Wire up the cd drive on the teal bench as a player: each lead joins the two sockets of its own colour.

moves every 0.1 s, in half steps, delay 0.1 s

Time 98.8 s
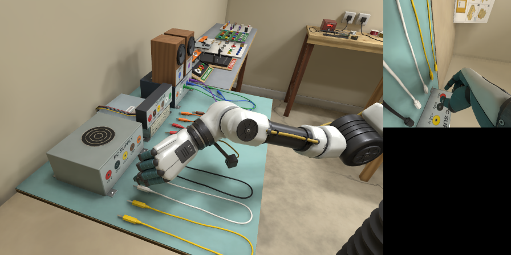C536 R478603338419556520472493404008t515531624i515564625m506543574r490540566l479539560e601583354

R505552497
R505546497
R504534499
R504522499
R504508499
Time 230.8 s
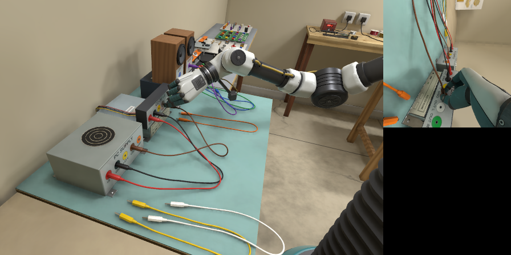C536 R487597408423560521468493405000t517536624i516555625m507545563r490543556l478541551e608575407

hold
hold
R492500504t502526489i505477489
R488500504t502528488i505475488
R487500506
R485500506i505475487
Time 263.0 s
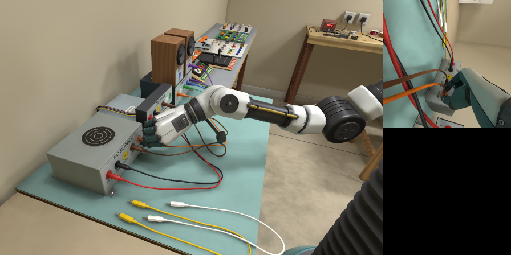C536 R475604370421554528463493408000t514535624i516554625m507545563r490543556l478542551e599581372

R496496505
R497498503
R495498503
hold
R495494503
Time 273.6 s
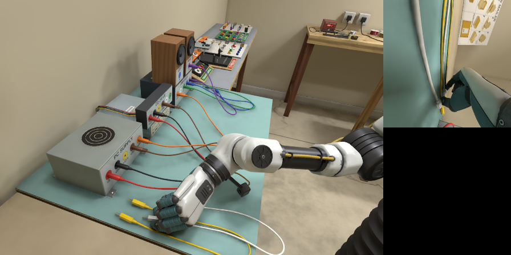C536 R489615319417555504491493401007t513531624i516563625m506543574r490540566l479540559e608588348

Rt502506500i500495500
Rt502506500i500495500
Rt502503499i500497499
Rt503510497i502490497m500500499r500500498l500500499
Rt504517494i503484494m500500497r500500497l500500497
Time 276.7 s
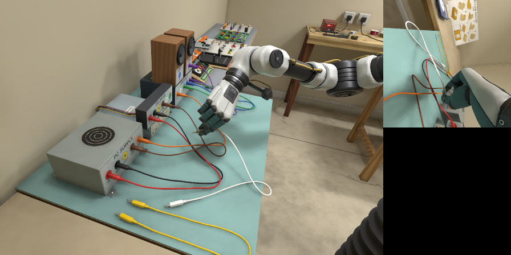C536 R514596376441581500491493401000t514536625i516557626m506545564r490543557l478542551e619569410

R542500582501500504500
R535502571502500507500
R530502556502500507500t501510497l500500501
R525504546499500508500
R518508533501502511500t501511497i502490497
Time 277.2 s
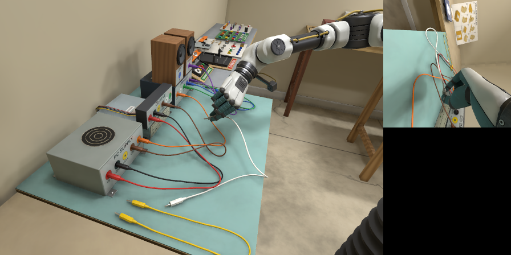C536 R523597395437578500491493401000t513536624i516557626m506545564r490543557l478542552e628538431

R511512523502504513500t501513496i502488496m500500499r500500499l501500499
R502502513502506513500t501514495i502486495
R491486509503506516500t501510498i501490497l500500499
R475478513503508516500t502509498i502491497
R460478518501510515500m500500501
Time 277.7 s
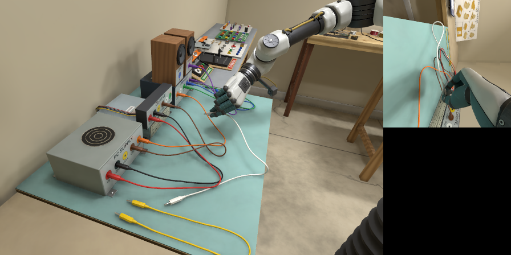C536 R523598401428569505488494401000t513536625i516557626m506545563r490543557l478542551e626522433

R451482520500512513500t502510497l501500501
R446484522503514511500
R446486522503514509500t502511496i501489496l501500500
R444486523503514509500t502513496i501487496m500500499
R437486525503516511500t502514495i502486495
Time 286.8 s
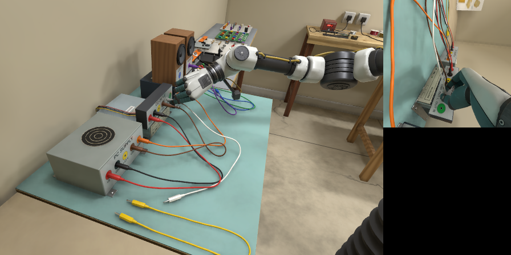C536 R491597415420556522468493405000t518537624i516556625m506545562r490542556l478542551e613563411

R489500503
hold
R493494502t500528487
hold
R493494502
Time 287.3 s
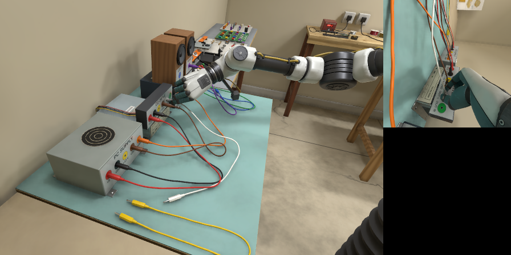C536 R491598415420556522468493405000t517537624i516556625m506545562r490542556l478542551e613564411

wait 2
R496496501t500515495i503485494
R503494499t500499500i500499500
R509482497t500498500i499502500
R515470492t500497500i499504500
R521462475t500497500
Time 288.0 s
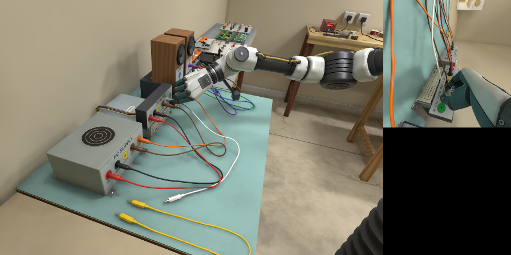C536 R491597415420556523468493406003t517534624i516558625m506545562r490542556l478542551e614563412

R521468454500498500500i500503500m500499503r500499502l500499502
R515478429500488500500t499498500i500502500m500499504r500499504l500499503
R507490410500476500500i500502500m500499508l501497504
R503496402500468500500i499502500m500500505r500499506l501498505
R500496405500464500500t499499500m500500503l500500503
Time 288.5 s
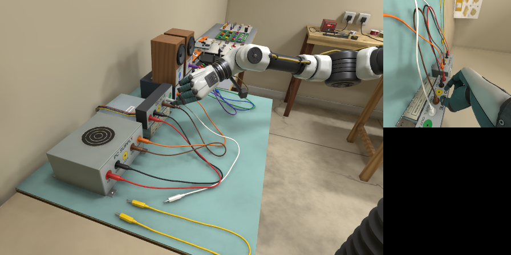C536 R495591401419556516476493403007t516531624i516562625m506544567r490541560l478540554e618564414

R503496408500460500500m500500502r500499504l500500503
R503496415500460500500m500500502r500500502
R502500417500462500500m500500502r500500502
R501502414500462500500m500500502l501500501
R502506410500462500500m500500502
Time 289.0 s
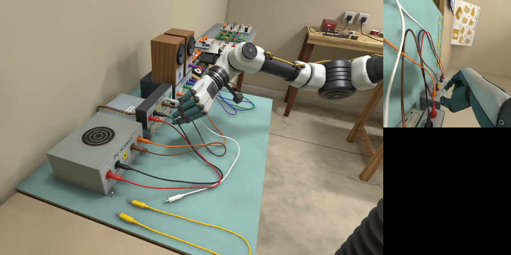C536 R495591377418556489509494401009t515530624i515564625m507544571r490540565l478539558e610569404

R502508404498462499500m500500502l500500501
R502514399499470497500
R502516393501478498500
R502516399502488501500
R502512410
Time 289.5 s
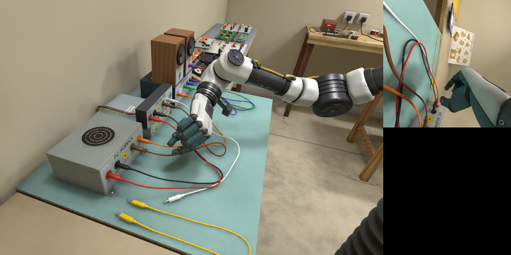C536 R496595351425556465538493408008t515530624i515564625m507544574r490540566l478539560e600573387

R504508430
R503504453
R502500475
R503498492
hold
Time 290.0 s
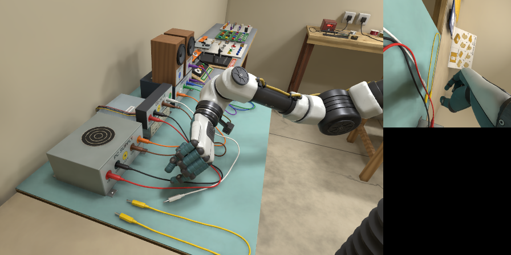C536 R496598335425556464539494408008t515530624i515564625m507544574r490540566l478539560e599578376

R503498499
hold
hold
R498500487
R494506475500498500500
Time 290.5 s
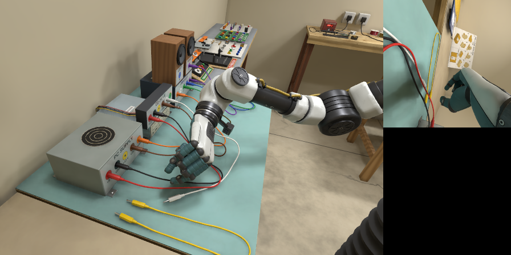C536 R496598335425556464539493408008t515530624i515564625m507544574r490540566l478539560e599578376

R489514465498496499500
R487522462500496500500
R492540472500496500500
R499552489500496500500
R503552505
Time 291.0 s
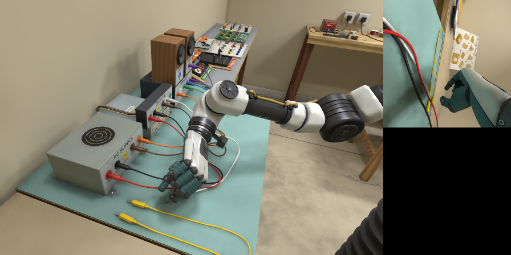C536 R493606327427556461542493410008t515530624i515564625m507544574r490540566l478539560e595577368

R506540513
R518528523
R527516528
R528508524
R525504515
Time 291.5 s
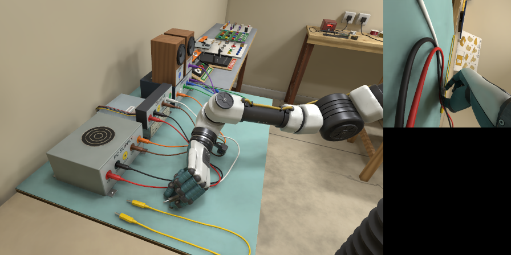C536 R496615332427556461543493410008t515530624i515564625m507544574r490540566l478539560e597578370

R515502505
hold
hold
Rt503500501
hold
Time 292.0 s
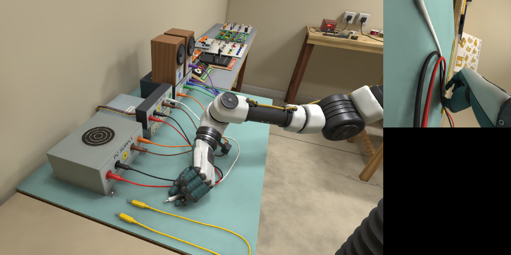C536 R499616334427556461543493410008t513530624i515564625m507544574r490540566l478539560e600580373

Rt504500501
Rt504503500i500498500
Rt503506500i501496500
Rt502506500i500496500
Rt502507500i500496500
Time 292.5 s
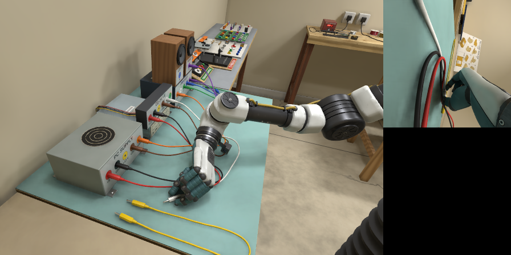C536 R498616334427556461543493410004t513533625i516561625m507544574r490540566l478539560e600580373

Rt502507499i500496500
Rt502504499i500498500
Rt503509498i501493498m500500499r500500499l501500499
Rt503515495i502487495m500500497r500500497l501500497
Rt504518494i503483494
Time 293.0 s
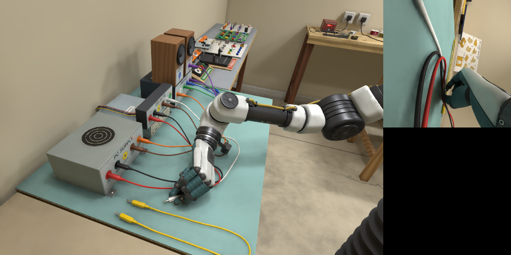C536 R498616334427556461543493410000t513537625i516559626m507544573r490540566l479539559e600580373

Rm500500497r500500497l501500497
Rm500500497r500500497l501501497
Rm500500497r500500497
Rt504518494m500500497r500500497l500500498
Rm500500497r500501497l500500498
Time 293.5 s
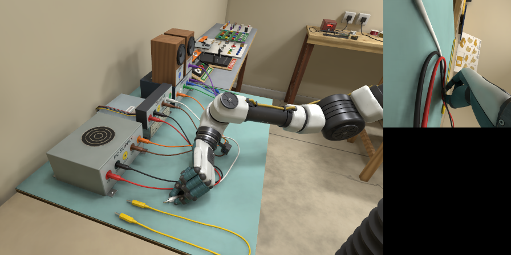C536 R499616334427556461543493410000t513538625i516558626m507544568r490540561l479540554e600580373

hold
R507494492i503483494m500500497r500501498l500501498
R516488482
R533480471i502484494m500501497r500501498l500501499
R547472465t503512496i501488496l500501499
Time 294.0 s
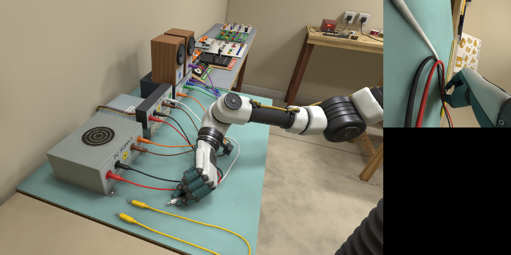C536 R500615332427556461543493410000t513538625i516558626m507544564r490541558l479541552e602581373

R563470468t502509497i501491497r499501499
R573472478m500500501r499501500
R573476495l500500501
R572474511t503511497i502490497
R567472526t503513496i502489496
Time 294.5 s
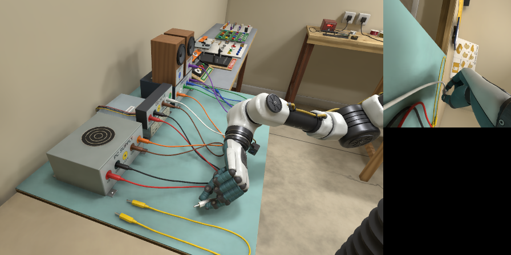C536 R517608327427556461543493410000t513537625i516558626m507545564r490542557l478541551e616589377

R563472533t503515495i502487495m500500499r500501499
R552474534t503516495i502485495l501500499
R541478528
R524486516t503515495i502487495
R511492506t502510497i501491497
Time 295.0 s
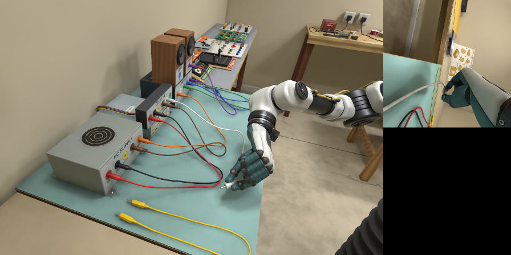C536 R531603336427556461543493410000t513538625i516558626m507545563r490543556l478541551e629585395

Rl500500501
Rm500500501r500500501
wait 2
R501498498
R498500499
hold
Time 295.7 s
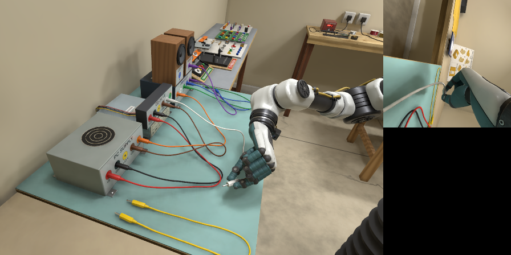C536 R531602336427556461543493410000t513538625i516559626m507545564r490543557l478542552e630584398

hold
hold
R495490509
R488482523
R478472541
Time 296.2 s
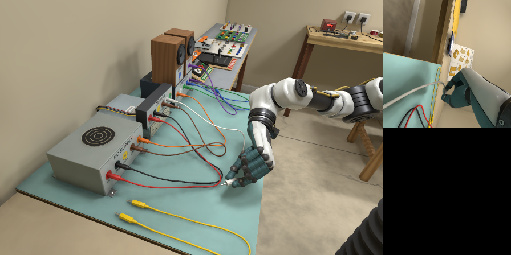C536 R530602338427556461543493410000t513538625i516559626m507545564r490543557l478542552e629583398

R469464555
R465458562
R465460562
R473468550
R480476534
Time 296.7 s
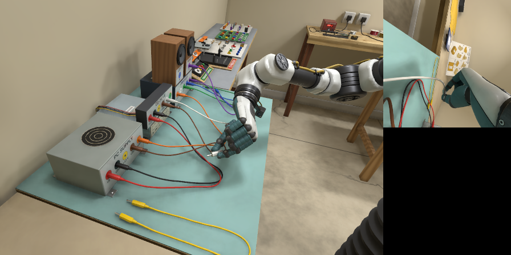C536 R521593352427556461543493410000t513538625i516559626m507545564r490543557l478542552e622572409

R491484516
hold
hold
hold
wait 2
B498497500
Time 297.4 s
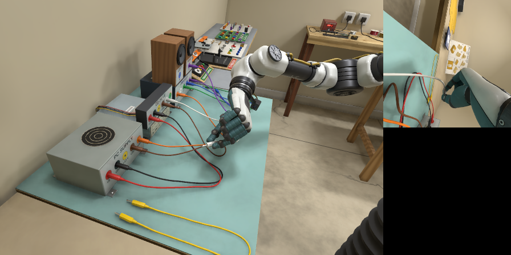C536 R519591356427556461543493410000t513538625i516559626m507545564r490543557l478542552e620568411

B495491500
B490484500
B486478500
B483473500
R504496501 B481469500
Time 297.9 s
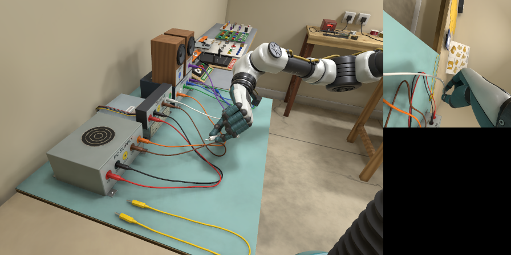C536 R522591364427556461543493410000t513538625i516559626m507545564r490543557l478542552e622568418

B479466500
B478464500
B478464500
B477463500
B478465500
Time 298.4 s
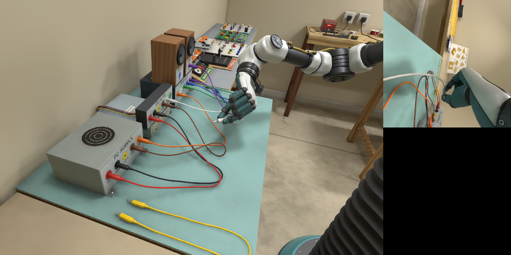C536 R529591385427556461543493410000t513538625i516559626m507545564r490543557l478542552e629568437

B480467500
B483472500
B486477500
B489482500
B493489500
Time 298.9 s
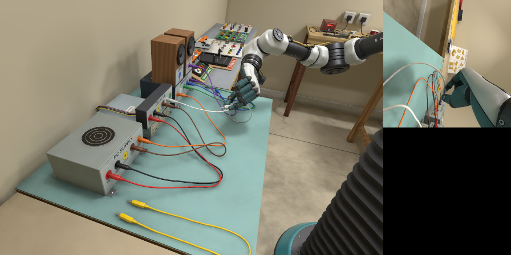C536 R535591402427556461543493410000t513538625i516559626m507545564r490543557l478542552e635568456

B497495500
hold
hold
hold
hold
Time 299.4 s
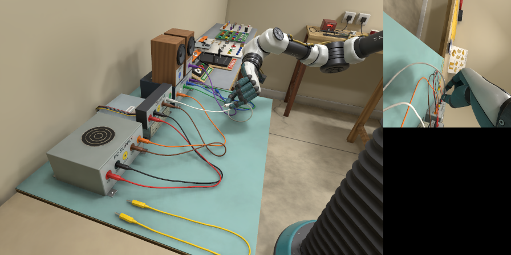C536 R536591403427556461543493410000t513538625i516559626m507545564r490543557l478542552e636568459

hold
hold
hold
hold
R492498510500504500500
R484502524500510500500
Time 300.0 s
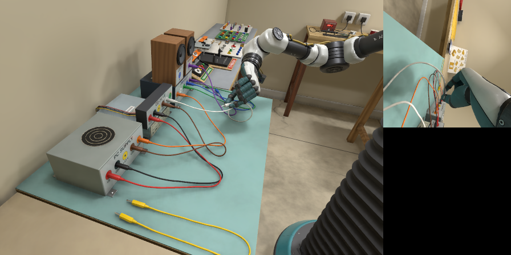C536 R535591404427556461543493410000t513538625i516559626m507545564r490543557l478542552e636568459

R477504539500520500500
R472506546500526500500
R467506548502532501500
R467506548502536501500
R468506546500538500500t501510497i502490497
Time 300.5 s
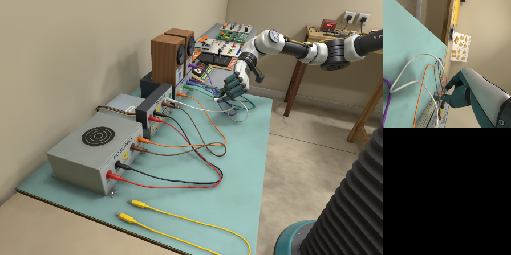C536 R527593416420556478522493403000t513538625i516559626m507545564r490543557l478542552e637567461

R468504544500538500500t501512496i502488496
R468504544501538503500t501514496i502487496m500500499r500500499
R468506544501538503500t502515495i502485495l500500499
R465508549502538501500t503516494i503484494
R461508553502538501500t503518493i503482493
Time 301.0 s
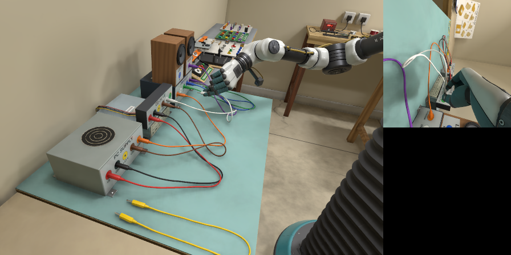C536 R518595429417556505489493401000t512538625i516559626m507545563r490543556l478542551e638570459

R458510558502532501500
R457514559500524500500t504518494
R468522546500514500500
R480526529
R485524514t504516495i503485495
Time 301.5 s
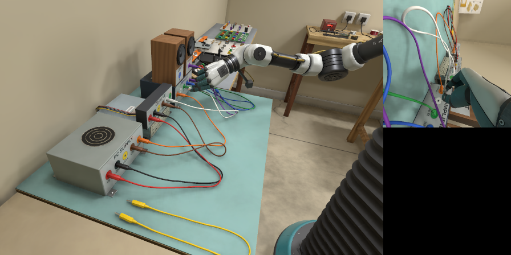C536 R508601444421556523468493405000t512538625i516558626m507545563r490543556l478542551e633573452

R485516508t503511497i502490497
R489508503t503509497i502491497
R496500501i501491497m499500501l501500501
Rr500500501
Rm500500501
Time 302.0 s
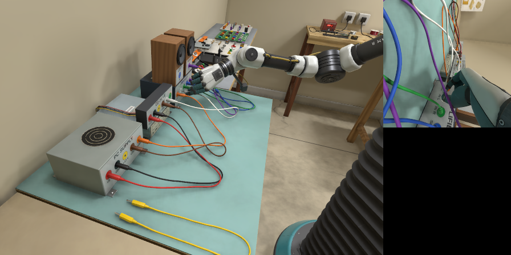C536 R505604446420556523468493405000t513537625i517559626m506545563r490543556l478541551e628574449

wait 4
R503494497
hold
hold
hold
R501496503t502513496i501488496
R498496506499500502500t503513496r500500499
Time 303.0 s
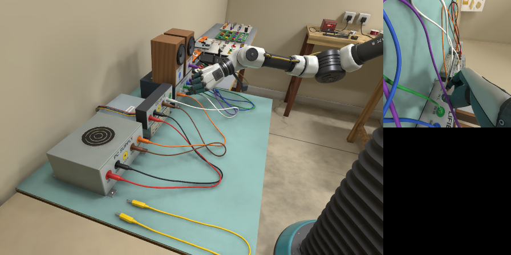C536 R505604446420556523468493405000t513537625i516559626m507545564r490543557l478541552e629574449

R494496506i502487496m500500499l500500499
R492496504
R494494500
R494494500
R496496501t503516494i502485494
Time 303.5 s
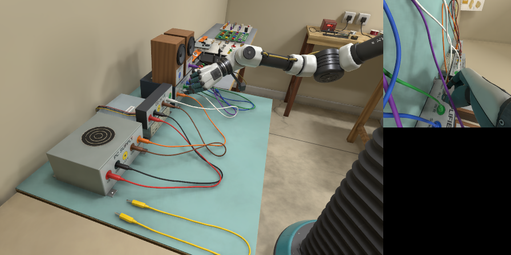C536 R503604447420556522468493405000t514538625i517558626m507545563r490543556l478541551e627573448

R497496501t502518493i502483493
Rt503521492i503480492
Rt503523491i503478491
Rt503525490i503476489
Ri500475488
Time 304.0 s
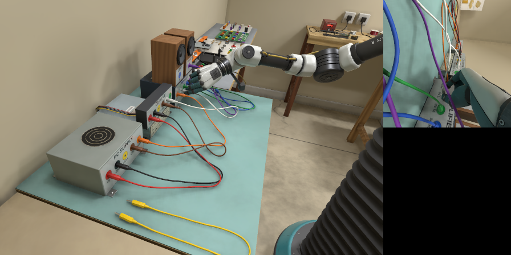C536 R503604447420556523468493406000t514539624i521558626m507545563r490543556l478541551e626573448

R499496497t505524490i498475488
R494496500t509524490i503475489
hold
hold
hold
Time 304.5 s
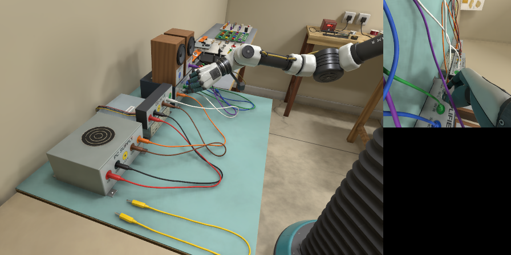C536 R502604447420556523468493406000t512539624i516558626m507545563r490543556l478541551e625572448

hold
Rt506526489
R498494499t505527488i505474488
R496494501
R493494502
